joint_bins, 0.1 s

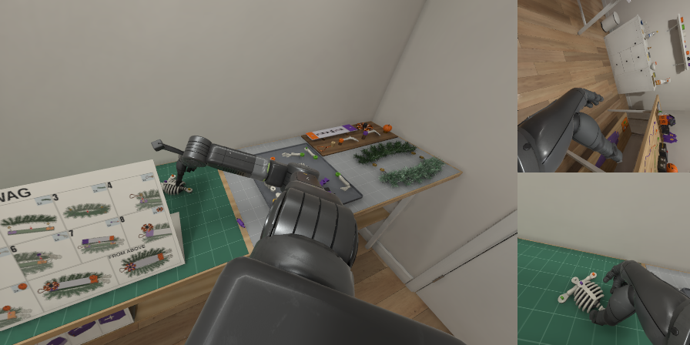R joints 7 58 0 110 31 -73 83, 482 -463 73, 37 24 -89, 55 -84 0, 42, tips 15 7 125, 15 84 125, 6 43 74, -10 40 66, -22 39 60. L joints -19 33 38 111 21 -44 137, 404 609 102, 100 0 -6, 3 -82 57, 96, tips 15 12 123, 21 -106 124, 4 -106 125, -13 -107 122, -28 -104 102. Torso joints 318. Base. Head -69 41. Camera 32 -79 555, 25 -70 -66, -93 -36 2

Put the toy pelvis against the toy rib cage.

103 122 157 136 140 132 106 74 128 130 128 128 128 128 128 128 128 128 128 128 128 128 128 128 128 128 128 128 128 128 255 128 128 128 128 128 128 128 128 128 128 128 128 128 128 128 128 128 128 128 128 128
